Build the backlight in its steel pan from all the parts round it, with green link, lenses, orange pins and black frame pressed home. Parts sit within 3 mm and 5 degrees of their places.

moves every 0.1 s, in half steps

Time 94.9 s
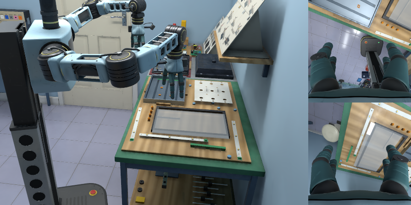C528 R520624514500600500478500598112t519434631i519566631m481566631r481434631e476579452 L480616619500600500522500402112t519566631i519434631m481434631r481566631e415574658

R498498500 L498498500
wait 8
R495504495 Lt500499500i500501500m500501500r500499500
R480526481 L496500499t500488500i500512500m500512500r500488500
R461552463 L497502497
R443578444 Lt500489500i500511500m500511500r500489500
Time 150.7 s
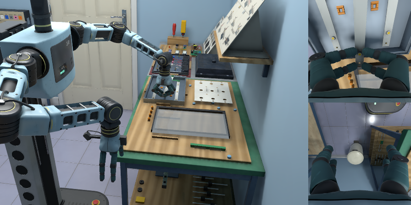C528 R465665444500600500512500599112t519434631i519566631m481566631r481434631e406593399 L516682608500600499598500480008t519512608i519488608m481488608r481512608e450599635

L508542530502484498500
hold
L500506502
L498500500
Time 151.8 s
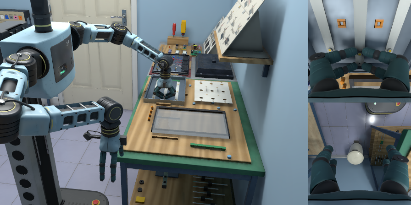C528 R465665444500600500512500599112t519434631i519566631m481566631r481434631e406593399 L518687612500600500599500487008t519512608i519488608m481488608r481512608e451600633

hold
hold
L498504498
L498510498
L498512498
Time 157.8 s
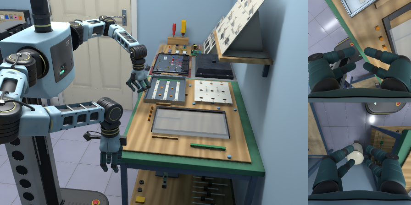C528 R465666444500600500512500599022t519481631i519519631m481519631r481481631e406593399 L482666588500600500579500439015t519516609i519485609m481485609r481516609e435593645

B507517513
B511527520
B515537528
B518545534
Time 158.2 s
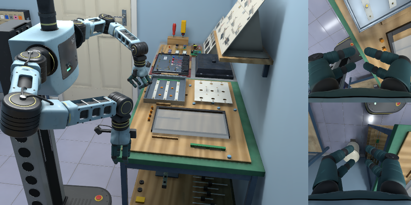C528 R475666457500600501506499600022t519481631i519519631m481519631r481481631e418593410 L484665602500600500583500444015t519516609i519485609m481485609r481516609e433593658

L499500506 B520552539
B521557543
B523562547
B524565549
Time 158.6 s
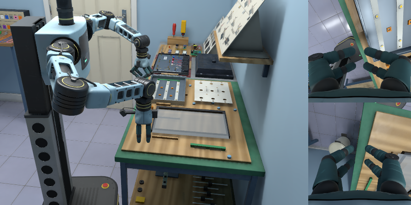C528 R493666492500600500494500600022t519481631i519519631m481519631r481481631e443593438 L485665636500600500589500454015t519516609i519485609m481485609r481516609e428593685

B525567551
B525568551
B525567550
B524564548
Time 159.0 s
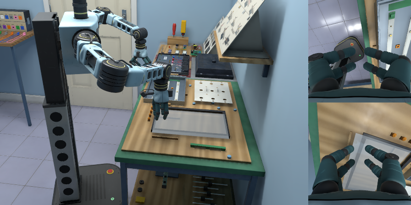C528 R510666536499600500480500598022t519481631i519519631m481519631r481481631e468593474 L481666678500600500595500467015t519516609i519485609m481485609r481516609e417593717

B523560546
B521555542
B518549537
B516541531
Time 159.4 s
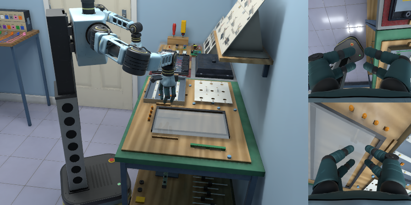C528 R519666574500600500468500595022t519481631i519519631m481519631r481481631e484593508 L472666711500600500598500479015t519516609i519485609m481485609r481516609e404593742

B513533525
B510524518
B506514511
hold
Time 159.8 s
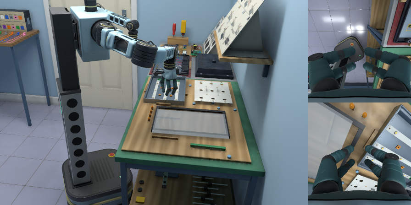C528 R521665592500600500463500593022t519481631i519519631m481519631r481481631e491593524 L467666727500600500599500485015t519516609i519485609m481485609r481516609e398593754

hold
hold
hold
hold
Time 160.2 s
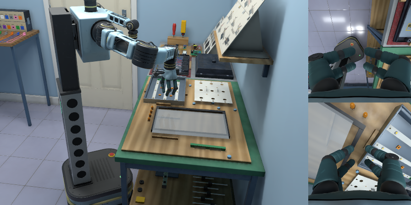C528 R521666591500600500462500593022t519481631i519519631m481519631r481481631e491593524 L467665726500600500599500485015t519516609i519485609m481485609r481516609e398593754

R514502466500506500500
R531506425500514500500
R547510381500520500500
R556512361500524500500
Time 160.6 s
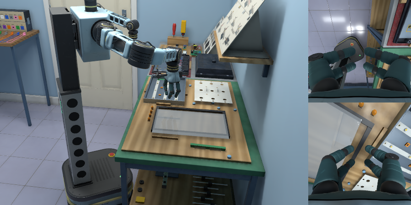C528 R526667582499600500468500595022t519481631i519519631m481519631r481481631e486592520 L467666726500600500599500485015t519516609i519485609m481485609r481516609e398593754

R560512349498526500500
R563512348498528500500
R563512348498528498500
R563512348498528498500
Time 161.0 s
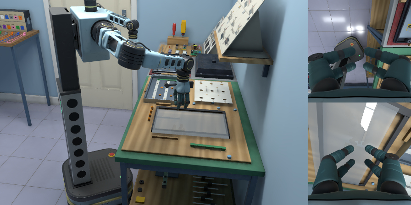C528 R537669557499600501483499599022t519481631i519519631m481519631r481481631e478591515 L467665726500600500599500485015t519516609i519485609m481485609r481516609e398593754

R563514348498526498500
R563514346498526500500
R565512348498526500500
R565512348498528500500
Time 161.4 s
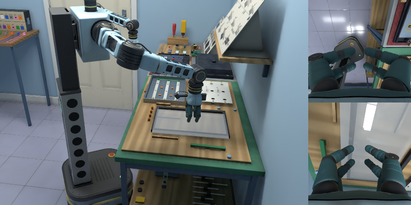C528 R548671532499600501499499600022t519481631i519519631m481519631r481481631e478591515 L467665726500600500599500485015t519516609i519485609m481485609r481516609e398593754

R564514350497528497500
R558522357497526497500
R546538387497520497500e573528551
R531550423497514497500e566534554
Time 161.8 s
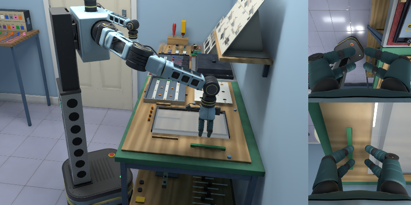C528 R558675508499600501514499599022t519481631i519519631m481519631r481481631e487595521 L467665726500600500599500485015t519516609i519485609m481485609r481516609e398593754

R519540459
hold
hold
hold
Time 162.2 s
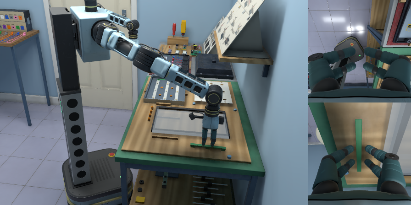C528 R560681502500600500517500599022t519481631i519519631m481519631r481481631e493598526 L467665726500600500599500485015t519516609i519485609m481485609r481516609e398593754

hold
hold
hold
R492510500500502500500
R486520499502502500500
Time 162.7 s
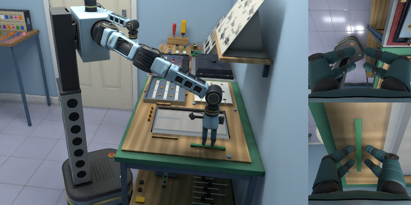C528 R560681503500600500517500599022t519481631i519519631m481519631r481481631e493598526 L467665726500600500599500485015t519516609i519485609m481485609r481516609e398593754

R486528499
R492528500
R496520499
hold
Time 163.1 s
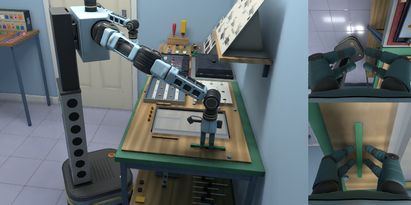C528 R559686502500600501518499598022t519481631i519519631m481519631r481481631e493600527 L467665726500600500599500485015t519516609i519485609m481485609r481516609e398593754

hold
R498498502
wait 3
Rt500504500i500496500m500496500r500504500
R498500502
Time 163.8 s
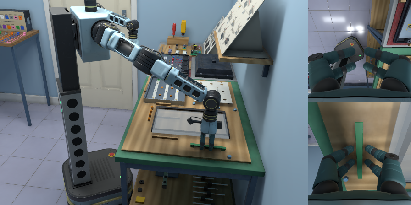C528 R559686502500600500518500598022t519481631i519519631m481519631r481481631e493601527 L467665726500600500599500485015t519516609i519485609m481485609r481516609e398593754

Rt500504500i500496500m500496500r500504500
Rt500504500i500496500m500496500r500504500
Rt500504500i500496500m500496500r500504500
Rt500504500i500496500m500496500r500504500
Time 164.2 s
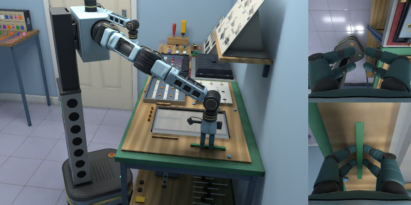C528 R559687502500600500518500598012t519486631i519515631m481514631r481486631e493601527 L467665726500600500599500485015t519516609i519485609m481485609r481516609e398593754

Rt500501500i500500501m500500501r500500501
Rt500514493i500478489m500479489r500521489
Rt500527483i500460471m500461471r500539471
Rt500534475i500453455m500453456r500547456
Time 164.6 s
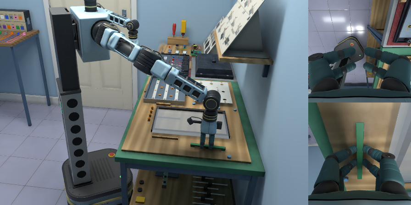C528 R559687502500600500518500598007t519489630i519513631m481512630r481488630e493601527 L467665726500600500599500485015t519516609i519485609m481485609r481516609e398593754

R498490500i500453456
R498478502i500453455m500454456
R496452507500498500500
R493432521500490500500
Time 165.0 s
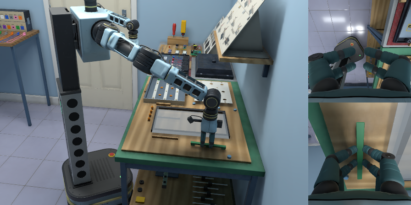C528 R559684503500600500517500598006t519490629i519512630m481512630r481489630e492599526 L467665726500600500599500485015t519516609i519485609m481485609r481516609e398593754

R487430559500470500500
R482442600500448500500
R476464636500430500500
R474480654500422500500
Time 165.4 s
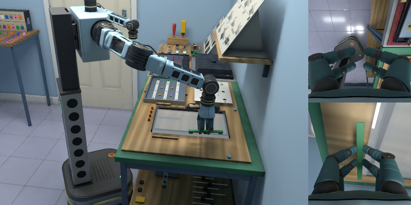C528 R557674516500600500493500600006t519490629i519512630m481512630r481489630e485593519 L467665726500600500599500485015t519516609i519485609m481485609r481516609e398593754

R472492662500418500500
R471498666502416500500
R471500666502416502500
R471502666502416502500
